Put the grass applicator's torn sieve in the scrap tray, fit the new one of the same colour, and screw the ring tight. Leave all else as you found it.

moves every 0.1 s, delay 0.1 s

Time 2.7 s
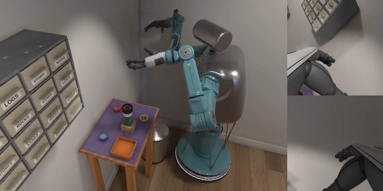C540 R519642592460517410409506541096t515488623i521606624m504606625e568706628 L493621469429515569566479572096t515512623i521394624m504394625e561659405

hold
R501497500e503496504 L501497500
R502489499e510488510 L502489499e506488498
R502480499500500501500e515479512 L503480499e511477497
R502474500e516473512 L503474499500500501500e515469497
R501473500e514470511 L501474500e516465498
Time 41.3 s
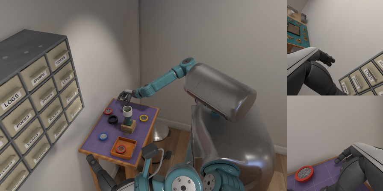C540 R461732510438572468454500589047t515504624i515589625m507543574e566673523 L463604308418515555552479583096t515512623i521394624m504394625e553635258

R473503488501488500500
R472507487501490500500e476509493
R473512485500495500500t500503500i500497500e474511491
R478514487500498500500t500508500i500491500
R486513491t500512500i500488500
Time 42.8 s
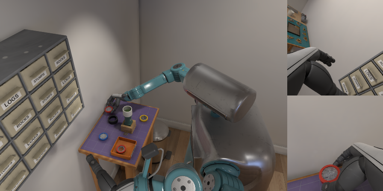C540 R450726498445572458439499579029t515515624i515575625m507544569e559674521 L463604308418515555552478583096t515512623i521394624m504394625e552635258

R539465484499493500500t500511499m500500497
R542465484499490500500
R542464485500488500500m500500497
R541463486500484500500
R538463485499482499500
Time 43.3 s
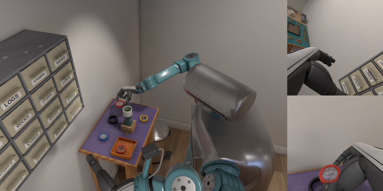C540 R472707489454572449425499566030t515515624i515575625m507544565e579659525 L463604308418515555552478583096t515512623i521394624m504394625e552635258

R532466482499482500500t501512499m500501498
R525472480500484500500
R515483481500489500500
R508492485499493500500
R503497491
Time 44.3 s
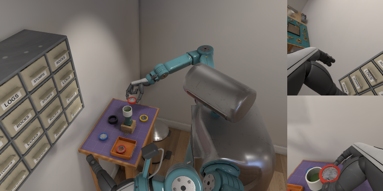C540 R484695478468572438411500546030t515515624i515575625m507545563e588652524 L463604308418515555552479583096t515512623i521394624m504394625e552635258

R486501477
R486502476
R490504482
R495506491
R499508497
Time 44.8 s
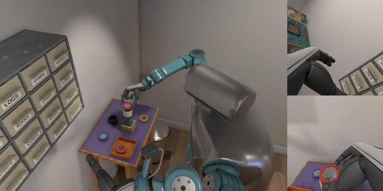C540 R478697468468572438411500546030t515515624i515575625m507545563e578659525 L463604308418515555552478583096t515512623i521394624m504394625e552635258

R500508500
R500507500
R500505500
R500503500
hold
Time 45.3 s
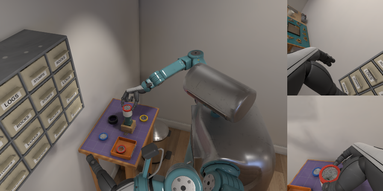C540 R478700468468572438411500546030t515515624i515575625m507545563e577659525 L463604308418515555552479583096t515512623i521394624m504394625e552635258

hold
Rt501509499i501492499
Rt500503500i500497500
Rt500499500i500501500
Rt500499500i500501500
Rt500498500i500502500
Rt500498500i500502500
Rt500494500i500506500m500500502
Rt500496500i500506500m500499506
Rt500498500
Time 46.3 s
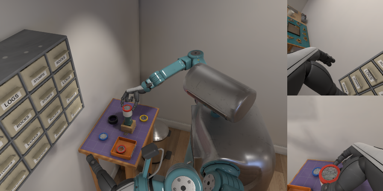C540 R478700468468572438411500546038t515510625i515581626m507545564e577659525 L463604308418515555552478583096t515512623i521394624m504394625e552635258

Rm500500506
R500499501t500498500i500503500m499500506
R503493506t500493500i500508500
R505487511501500500500t500491500i500510500
R504488512503496499500m500500501
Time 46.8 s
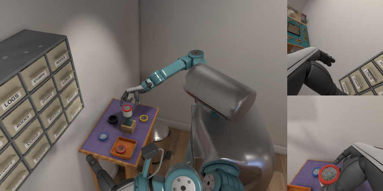C540 R479698470468572438411500546046t515505625i515589626m506544573e580657525 L463604308418515555552478583096t515512623i521394624m504394625e552635258

R500493510505491497500
R496498507508485496500
R493500503512480496500m500500501
R492501501516474497500
R492502500518470498500e471509499
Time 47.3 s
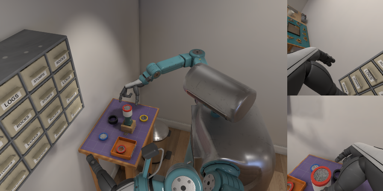C540 R478696474487582444403500523054t515500625i515594626m506544574e574660525 L463604308418515555552478583096t515512623i521394624m504394625e552635258

R490505501520467500500e467507497
R486509503521465502500
R479519505522464505500
R472527507520464507500
R467535508517468508500
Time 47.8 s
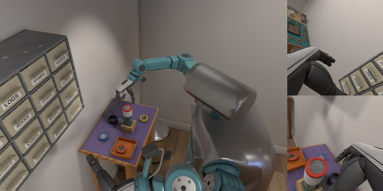C540 R471702477508597478408499462054t515500625i515594626m506544574e553666521 L463604308418515555552478583096t515512623i521394624m504394625e552635258

R465540508514474508500
R468540507510481507500
R473536506506487506500
R482528504504493504500
R490519502502497503500
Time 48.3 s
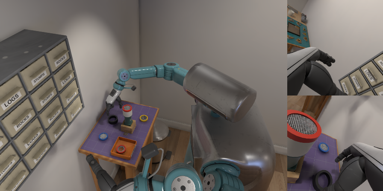C540 R455722481502600498429500430054t515500625i515594626m506544574e538675513 L463604308418515555551478583096t515512623i521394624m504394625e553635258

R496510501501499501500
hold
hold
hold
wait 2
Rt500498500i501502500m500500504
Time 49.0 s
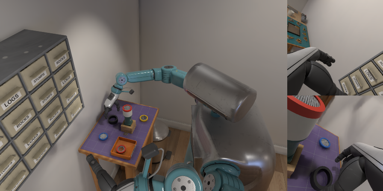C540 R453726481500600500430500429054t515500625i515594626m506544574e538676512 L463604308418515555552479583096t515512623i521394624m504394625e552635258

Rt500495500i502506500m499502520
Rt500491499i504509499m498522541
Rt500491499i505509499m498555545
Rt500493499m499553529
Rm500541509
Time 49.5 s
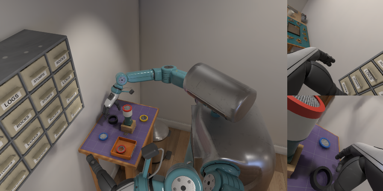C540 R453726481500600500430500429096t515489623i521605624m504594626e538676512 L463604308418515555552478583096t515512623i521394624m504394625e552635258

Rm500519500
hold
hold
hold
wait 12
R500506500t500508501i500493501m500496499
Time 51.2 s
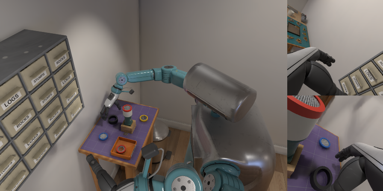C540 R453726481500600500430500429096t515488623i521605624m504606626e538676512 L463604308418515555552478583096t515512623i521394624m504394625e552635258

R500513500t500514501i500488501m500491499
R499516500t500516501i500486501m500489500
R499516500t500506500i500490500m500487500
R500515500t500505500i500495500m500494500
R500515500t500505500i500495500m500494500
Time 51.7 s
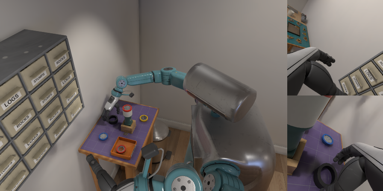C540 R453733481500600500430500429072t516503624i521589625m504592625e537679511 L463604308418515555552478583096t515512623i521394624m504394625e552635258

R500514500t499507500i500495500m500491500
R500512500t499506500m500488500
R500507500t500505500i500496500m500495500
Rt500504500i500495500m500496500
Rt500501500i500499500m500499500
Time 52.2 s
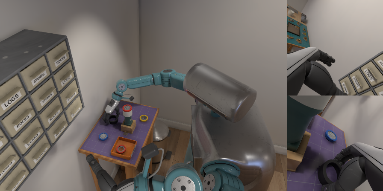C540 R453738481500600500430500429056t515511624i521583626m504581625e537681510 L463604308418515555552478583096t515512623i521394624m504394625e552635258

Rt501515499i500491499m500494499
Rt502530494i500482497m500490498
Rt503538490i499476495m500487497
R500498500t502532493i499480497m500489498
R501489500500499500500t502527494i499481497e501492503
R501477500500498500500t501520497i500486499m501492499
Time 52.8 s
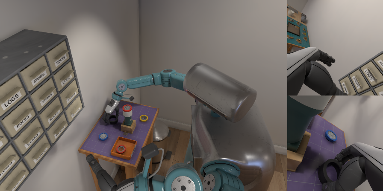C540 R453737481500600500430500428051t515514624i521581625m503580625e537680510 L463604308418515555552479583096t515512623i521394624m504394625e552635258

R504463499500495500500t501514498i500490499m501494499
R507453497500489500500t500510499i500492500m501495500
R509445496500481500500t500508500i500494500m500496500
R511443495500474500500t500506500i500495500
R512446495500466500500i499496499m500497499
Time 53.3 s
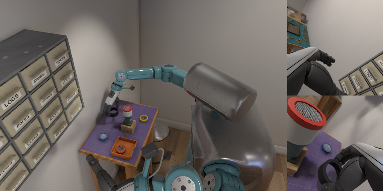C540 R457712480500600500452500413054t515512625i522581626m504580626e535671512 L463604308418515555552479583096t515512623i521394624m504394625e552635258

R512452496500460499500t500509499i499495499e472477484
R510461495500457499500t501514498i499492499m501495499e468477478
R509469495500456500500t501516498i500491499e467479474
R510477493500456499500i500490499m501494499e469480471
R511483492500457499500i500491500m500494499e475476474
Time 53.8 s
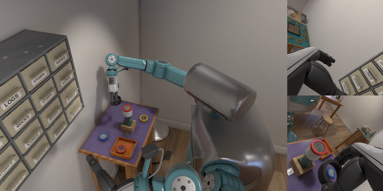C540 R462692477500600500526500403053t515513624i521581625m504580625e520660501 L463604308418515555551479583096t515512623i521394624m504394625e553635258

R512489490500459499500t500513499i499492500m500495499e483470479
R513492489500462500500t500512499e492465486
R517493486500462500500t501511499i499493499e498465490
R523495482500460500500e499466492
R528496478501461499500m500496499e504472496
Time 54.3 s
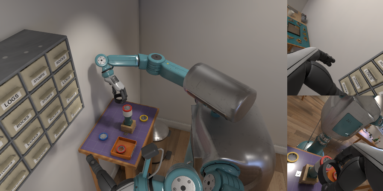C540 R470688471499600500580500440053t515512624i521581625m504580625e516643494 L463604308418515555552478583096t515512623i521394624m504394625e553635258

R531496477501465499500t500511499e506479500
R528496480500473499500
R521496485499483500500
R512498491499492500500
hold
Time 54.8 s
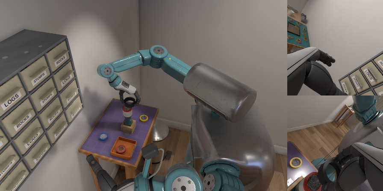C540 R483685461499600500599501486053t515512624i521581625m504580625e519636495 L463604308418515555552479583096t515512623i521394624m504394625e553635258

hold
R499501501500500499500
R493502505
R487506509e494499493
R486512511e495500493
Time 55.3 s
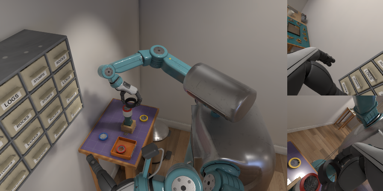C540 R481687463501600500599499487053t515512624i521581625m504580625e517637493 L463604308418515555552479583096t515512623i521394624m504394625e553635258

R488517510e494506495
R493518506
R497515502
R499511500
R500510500
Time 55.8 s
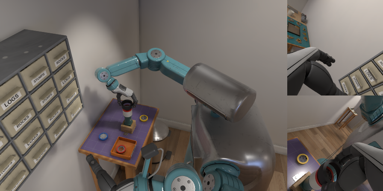C540 R477694466501600500599499487053t515512624i521581625m504580625e515640492 L463604308418515555552478583096t515512623i521394624m504394625e553635258

R500509500
R500509500
R500508500
R500508500
R500505500
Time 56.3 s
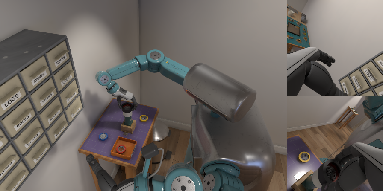C540 R477699466501600500599499487053t515512624i521581625m504580625e515643492 L463604308418515555552479583096t515512623i521394624m504394625e553635258

hold
Rt500512499i500492500
hold
R500501500500502500500
R500502500500509500500
R500502500500518500500
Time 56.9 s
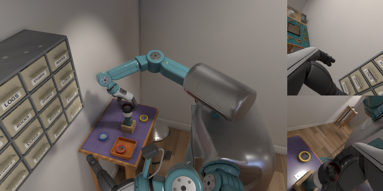C540 R478699466500600500598500478053t515513624i521581626m504580625e515643493 L463604308418515555552478583096t515512623i521394624m504394625e553635258

R499502500500529500500e510499512
R499502500500538500500
R499502501500546500500
R499502501500551500500e529501530
R499502501500554500500
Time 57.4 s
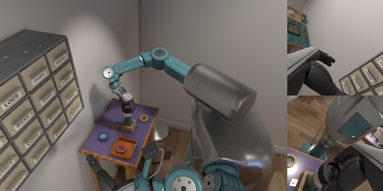C540 R477700466500600501554501416053t515513624i521581626m504580625e525643504 L463604308418515555552478583096t515512623i521394624m504394625e552635258

R500502501499555500500e540499532
R500502502499555500500
R500502502500554500500e543497525 Le500500500
R500502501500553500500
R500502501499552500500t501513498m501495499e538494515
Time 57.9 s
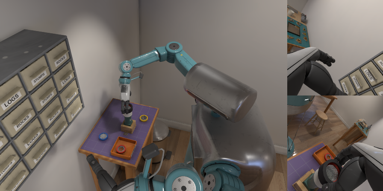C540 R477700466500600501460501408053t515513624i521581626m504580625e546642518 L463604308418515555552478583096t515512623i521394624m504394625e552635258

R501502501499547501500i499492499
R501502500499541500500
R501502500500538500500t501512499e514497504
R501502500500538500500e507504503
R501502500500539500500e501510503
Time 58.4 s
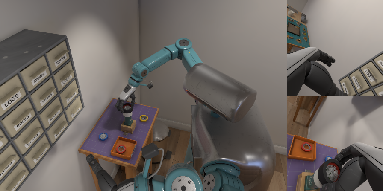C540 R477700466500600500412500453053t514512624i521581625m504580625e556640521 L463603308418515555552479583096t515512623i521394624m504394625e553635258

R501502500500540500500
R501502500500544500500
R501502500500548500500
R501502500500552500500
R501502500500554500500e455482472
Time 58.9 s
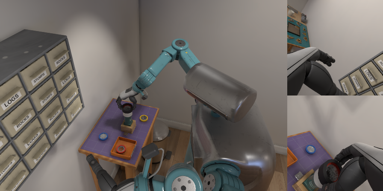C540 R478700466500600500405500533053t514512624i521581625m504580625e545637516 L463604308418515555552479583096t515512623i521394624m504394625e553635258

R501502499500554500500
R501502499501554500500
R501502499501555499500e459494465
R501502499501553499500t502509500i500495500m500496500
R501502499501545500500t501503500i500498500m500499500e475493470
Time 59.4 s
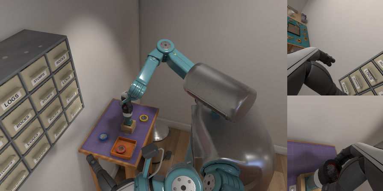C540 R478700466500600500483500598053t515512624i521582625m504580625e524633499 L463604308418515555551478583096t515512623i521394624m504394625e553635258

R500501499500533500500t500499500i500501500m500501500e485491478
R499500499500507500500i500501500m500501500
R499499500500480500500t500498500i500502500m500502500
R499499501500460500500t500498500i500502500m500502500
R500500501500449500500t500495500i500505500m500506500
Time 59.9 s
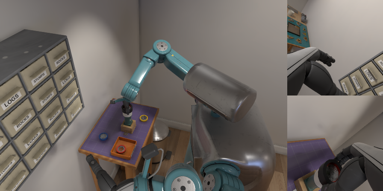C540 R478700466500600500471500596058t515510624i521584625m504582625e525630499 L463604308418515555552478583096t515512623i521394624m504394625e552635258

R500500500500444500500
R500500500500444500500i500502500e543511537
R500500500500444500500t501499500
R501500500500444500500
R501500501500447500500e541519523
